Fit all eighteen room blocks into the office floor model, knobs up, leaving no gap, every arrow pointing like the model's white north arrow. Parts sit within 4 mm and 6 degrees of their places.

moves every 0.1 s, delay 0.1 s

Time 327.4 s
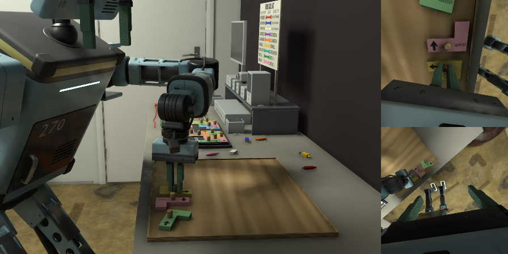C513 R464509444500600499463499407110e392468420 L493602501500600500402500522011e512536574

L504470511e501481511
L508467522e502479524
L513473538e502485540
L517482551e500491553
L520492557e496496560
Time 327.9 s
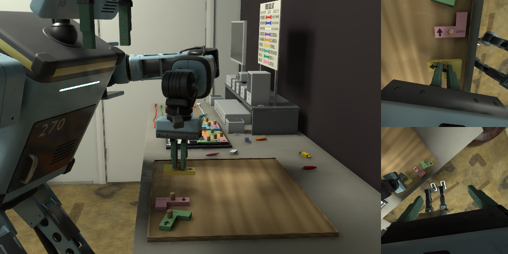C513 R464509444500600500463500407110e392467420 L496588510500600499402501522011e512528585

L520497558501499500500e492501562
L520501559e487502562
L520501559e482503560
L520498557e477501558
L519500559
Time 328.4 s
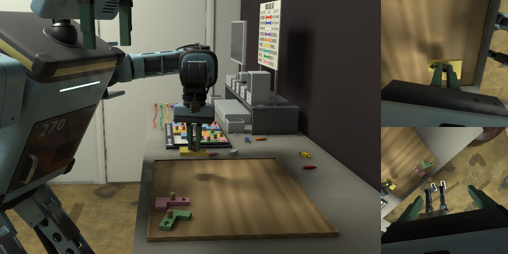C513 R465509444500600500463500407110e392468420 L506586541500600500402500521011e506528618

L519500558
L518501559500499500500
L515500559
L510500560
L505500561501499500500
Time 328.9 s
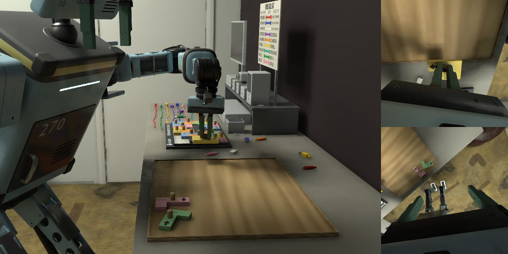C513 R465509444500600500463500407110e392467420 L515586574500600499402500520011e488531646

L501499562
L496499561
L491500561
L486500560e447509523
Re499499502 L482500559e445512519
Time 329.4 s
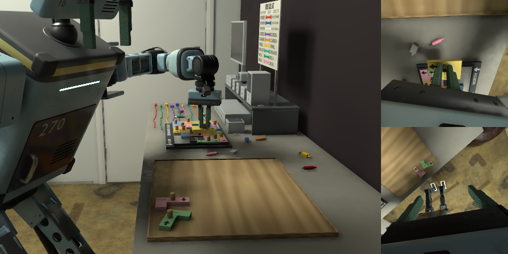C513 R465509444500600500463500407110e392467420 L513586607500600500402500519011e462534664

L477499557
L475499553500499500500
L474501548
L477500541e457508501
L482500531
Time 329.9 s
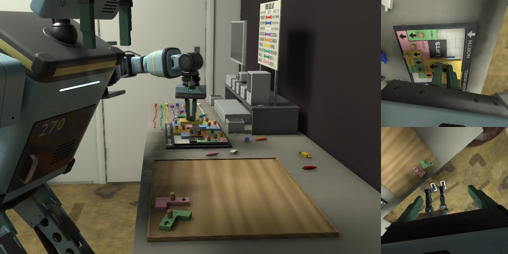C513 R464509444500600499463499407110e392467420 L500586636500600499402500519011e432539670

L487500522501499500500
L493499511
hold
L500500500
hold
